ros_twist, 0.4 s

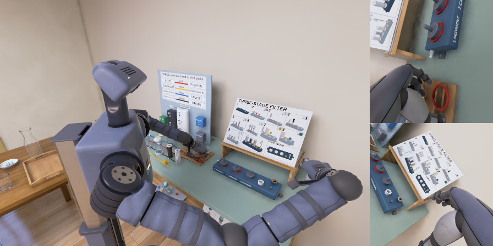R 698 -141 260, 29 31 -91, 22 90 38, 96, tips 15 -12 123, 21 106 124, 4 106 125, -13 107 122, -28 104 102. L 404 385 39, 0 38 -93, -100 0 0, 45, tips 15 -6 124, 15 -87 126, 6 -43 74, -10 -40 66, -22 -39 60. Base. Camera 213 -602 742, 9 91 -41, 99 -12 -3

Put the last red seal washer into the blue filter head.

right_twist: {linear: {x: 0.000, y: 0.000, z: 0.000}, angular: {x: 0.00, y: 0.00, z: 0.00}}
right_gripper: {position: 0.096}
right_thumb: {thumb_x: 0.000, thumb_y: 0.000, thumb_z: 0.000}
right_index: {index_x: 0.000, index_y: 0.000, index_z: 0.000}
right_middle: {middle_x: 0.000, middle_y: 0.000, middle_z: 0.000}
right_ring: {ring_x: 0.000, ring_y: 0.000, ring_z: 0.000}
right_little: {little_x: 0.000, little_y: 0.000, little_z: 0.000}
left_twist: {linear: {x: 0.000, y: -0.001, z: -0.028}, angular: {x: 0.00, y: 0.00, z: 0.00}}
left_gripper: {position: 0.045}
left_thumb: {thumb_x: 0.000, thumb_y: 0.000, thumb_z: 0.000}
left_index: {index_x: 0.000, index_y: 0.000, index_z: 0.000}
left_middle: {middle_x: 0.000, middle_y: 0.000, middle_z: 0.000}
left_ring: {ring_x: 0.000, ring_y: 0.000, ring_z: 0.000}
left_little: {little_x: 0.000, little_y: 0.000, little_z: 0.000}
cmd_vel: {linear: {x: 0.000, y: 0.000}, angular: {z: 0.000}}
